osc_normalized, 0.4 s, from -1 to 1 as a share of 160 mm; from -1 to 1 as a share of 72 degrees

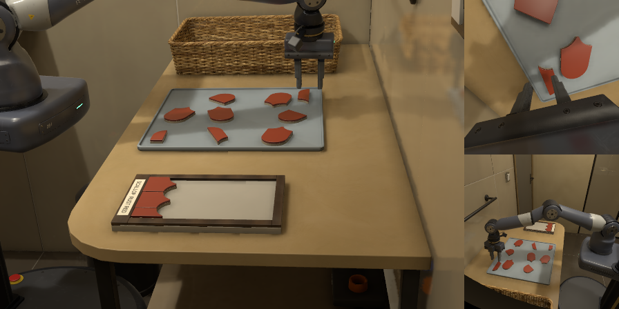R 652 348 851, -2 14 -99, -99 -13 0, 39. Base. Camera 971 -1103 1355, -31 85 -42, 95 32 -5

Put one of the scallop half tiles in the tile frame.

[-0.106, 0.113, -0.080, -0.006, -0.003, 0.034, 0.42, 0.000, 0.000, 0.000]
